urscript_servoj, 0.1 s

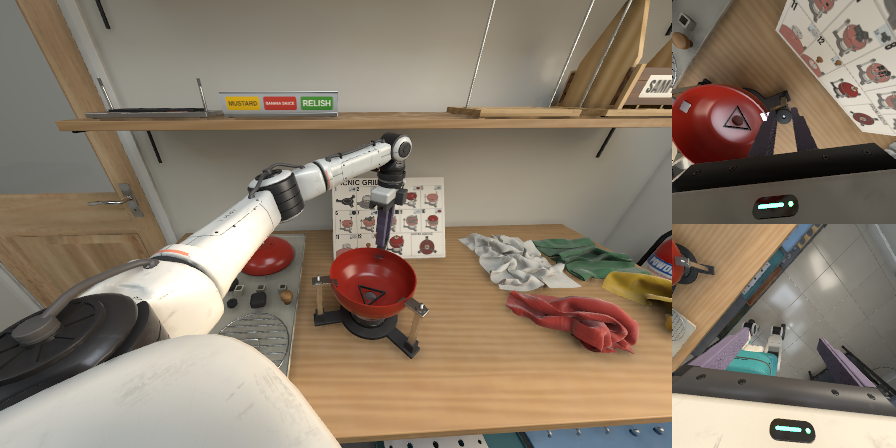R joints 153 35 -112 99 -38 101 -121, 336 -161 1258, 0 0 -100, 0 -100 0, 128. L joints 91 42 -76 54 82 -102 117, 585 401 1018, 0 0 -100, 96 28 0, 27. Torso joints 388. Base. Head 50 30. Camera 128 69 1382, 56 66 -50, 77 -64 0
servoj([2.6787, 0.6140, -1.9570, 1.7353, -0.6673, 1.7577, -2.1144]) # right
rq_move(0) # right
servoj([1.5809, 0.7366, -1.3326, 0.9347, 1.4281, -1.7740, 2.0391]) # left
rq_move(201) # left
set_torso([0.388])
set_base([0.000, 0.000, 0.0000])
set_head([0.8729, 0.5220])

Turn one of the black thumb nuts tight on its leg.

servoj([2.6777, 0.6149, -1.9578, 1.7381, -0.6684, 1.7552, -2.1137]) # right
servoj([1.5944, 0.7403, -1.3668, 0.9373, 1.4510, -1.7596, 1.5752]) # left
rq_move(217) # left
set_torso([0.389])
